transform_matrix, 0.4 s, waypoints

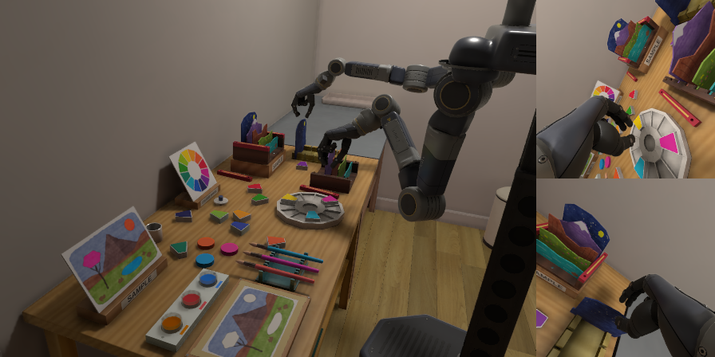R 742 -214 183, 5 2 -100, 97 26 5, 24, tips 15 27 125, 24 66 125, 7 66 125, -10 41 66, -21 39 60. L 431 138 154, 9 38 -92, -100 0 -10, 12, tips 15 -33 125, 23 -60 126, 6 -61 125, -10 -40 66, -22 -39 60. Base. Camera -83 1232 621, 51 -76 -41, -82 -58 4
right matrix: -0.258 0.965 0.049 0.742 0.966 0.257 0.015 -0.214 0.002 0.052 -0.999 0.183; gripper: 0.024; thumb: 0.015 0.027 0.125; index: 0.024 0.066 0.125; middle: 0.007 0.066 0.125; ring: -0.010 0.041 0.066; little: -0.021 0.039 0.060
left matrix: 0.034 -0.995 0.092 0.431 -0.927 0.003 0.376 0.138 -0.374 -0.098 -0.922 0.154; gripper: 0.012; thumb: 0.015 -0.033 0.125; index: 0.023 -0.060 0.126; middle: 0.006 -0.061 0.125; ring: -0.010 -0.040 0.066; little: -0.022 -0.039 0.060
base: 0.000 0.000 0.000

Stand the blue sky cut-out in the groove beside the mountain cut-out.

right matrix: -0.258 0.965 0.055 0.742 0.966 0.257 0.018 -0.214 0.003 0.058 -0.998 0.175; gripper: 0.023; thumb: 0.015 0.029 0.125; index: 0.024 0.064 0.125; middle: 0.007 0.064 0.125; little: -0.022 0.039 0.059
left matrix: 0.034 -0.995 0.092 0.431 -0.927 0.003 0.376 0.139 -0.374 -0.098 -0.922 0.154; thumb: 0.014 -0.033 0.125; little: -0.021 -0.039 0.059
base: -0.001 0.000 0.000
